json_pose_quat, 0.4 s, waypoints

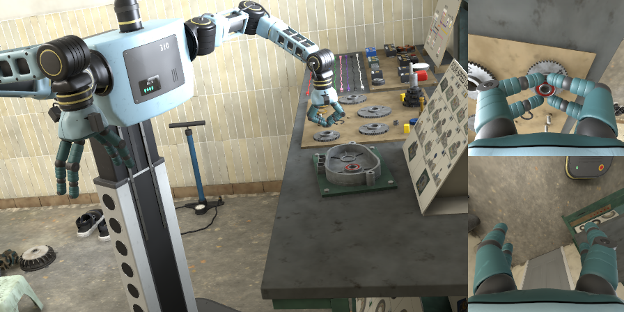R 388 -438 314, 0 0 -100, 0 100 0, 112, tips 19 -66 131, 19 66 131, -19 66 131, -19 -66 131. L 325 496 57, 0 0 -100, -81 -59 0, 2, tips 19 9 110, 19 -10 110, -19 -11 110, -19 10 110. Base. Camera 1197 -951 677, -62 69 -37, 77 61 -16
{"right": {"position": [0.388, -0.438, 0.314], "rotation": [0.001, 0.000, -1.000, 0.000], "gripper": 0.112, "thumb": [0.019, -0.066, 0.131], "index": [0.019, 0.066, 0.131], "middle": [-0.019, 0.066, 0.131], "ring": [-0.019, -0.066, 0.131]}, "left": {"position": [0.325, 0.496, 0.057], "rotation": [0.000, 0.890, -0.455, 0.000], "gripper": 0.002, "thumb": [0.019, 0.009, 0.110], "index": [0.019, -0.010, 0.110], "middle": [-0.019, -0.011, 0.110], "ring": [-0.019, 0.010, 0.110]}, "base": [0.000, 0.000, 0.000]}

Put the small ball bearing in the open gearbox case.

{"right": {"rotation": [0.001, 0.000, -1.000, -0.001]}, "left": {"position": [0.442, 0.380, 0.077], "rotation": [0.000, 0.891, -0.455, 0.000], "gripper": 0.000, "thumb": [0.019, 0.003, 0.105], "index": [0.019, -0.002, 0.104], "middle": [-0.019, -0.003, 0.104], "ring": [-0.019, 0.002, 0.104]}}
